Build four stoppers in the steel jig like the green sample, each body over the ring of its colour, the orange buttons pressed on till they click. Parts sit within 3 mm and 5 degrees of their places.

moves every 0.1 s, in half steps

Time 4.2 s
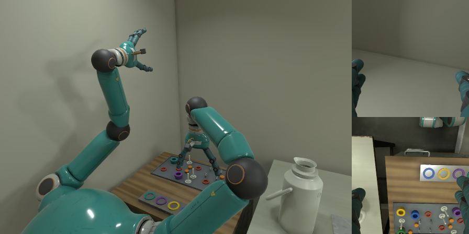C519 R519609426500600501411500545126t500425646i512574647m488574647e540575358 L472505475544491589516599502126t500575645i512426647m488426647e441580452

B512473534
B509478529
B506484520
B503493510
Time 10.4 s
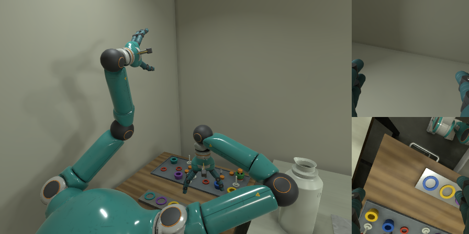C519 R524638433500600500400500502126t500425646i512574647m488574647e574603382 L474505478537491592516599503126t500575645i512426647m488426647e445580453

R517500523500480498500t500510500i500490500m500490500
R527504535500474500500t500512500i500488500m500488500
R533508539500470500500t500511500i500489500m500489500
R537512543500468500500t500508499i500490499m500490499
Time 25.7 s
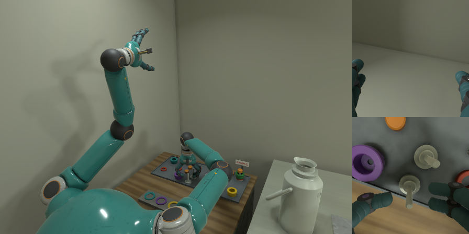C519 R512678510500600500600500490045t500469629i512530631m488531630e543629443 L474505478537491592516599503126t500575645i512426647m488426647e445580453

R500550500t500506500i500496500m500496500
R500536500i500495500m500495500
R500520500i500495500m500495500
R500508500t500503500i500495500m500495500
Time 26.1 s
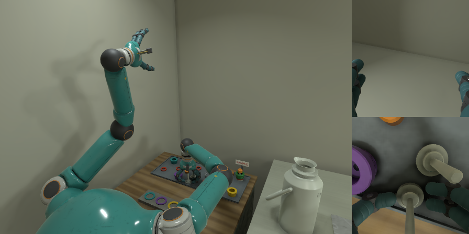C519 R512687510500600500600500490035t500474629i512526631m488526630e544633443 L474505478537491592516599503126t500575645i512426647m488426647e445580453

Ri500495500m500495500
Ri500495500m500495500
Rt500502500i500495500m500498500
Rt500497500i500495500m500501500
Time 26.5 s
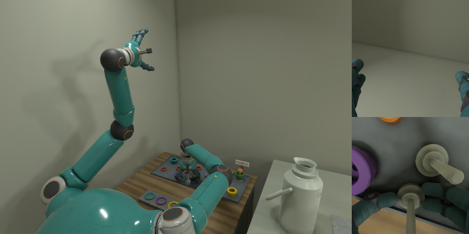C519 R512687510500600500600500490030t500475629i512522630m488523630e544633442 L474505478537491592516599503126t500575645i512426647m488426647e445580453

Rt500500499i500499500m500499500
Rt500502499i500499499m500497499
Rt500504499i500500499
Ri500499500
Rm500498500
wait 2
R500498500t500503499i500498499m500497499
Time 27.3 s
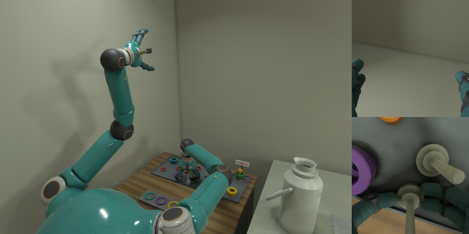C519 R512687510500600500600500490029t500475629i512521630m488522630e544633442 L474505478537491592516599503126t500575645i512426647m488426647e445580453

R500490500t500504499i500497499
R498472496500508500500
R492456490500516500500
R475452471500524500500
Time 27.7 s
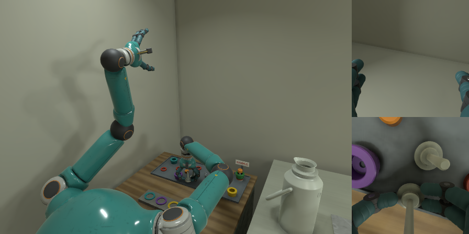C519 R511682509500600500599500485028t500476629i512520630m488522630e544631442 L474505478537491592516599503126t500575645i512426647m488426647e445580453

R456456449500528500500
R446466436500528500500
R442476430500530502500e516484486
R438484426500530502500
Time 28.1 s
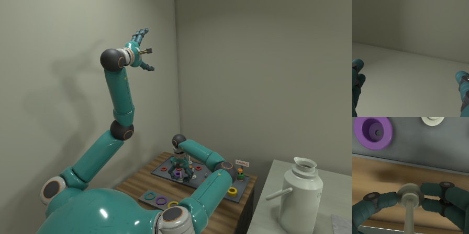C519 R500674497500600501593500464028t500476629i512520630m488522630e548627439 L474505478537491592516599503126t500575645i512426647m488426647e445580453

R438490426498528500500
R438494426498530500500
R438496428498530502500
R440500430498530502500
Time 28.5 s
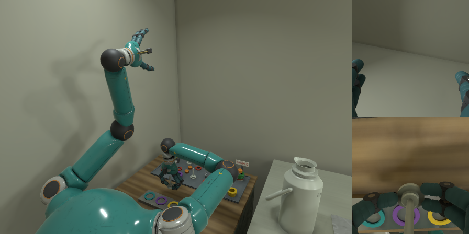C519 R487673481500600501583500445028t500476629i512520630m488522630e548626439 L474505478537491592516599503126t500575645i512426647m488426647e445580453

R446504436498528500500
R458508449500526500500
R471512465500522502500
R485508482498512502500
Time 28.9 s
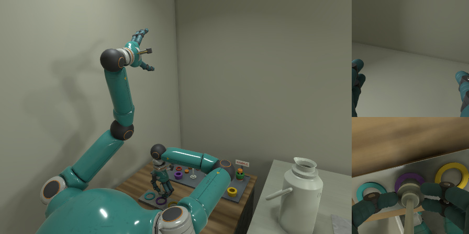C519 R478674471501600501573500431028t500476629i512520630m488522630e546626441 L474505478537491592516599503126t500575645i512426647m488426647e445580453

hold
hold
hold
R500524502
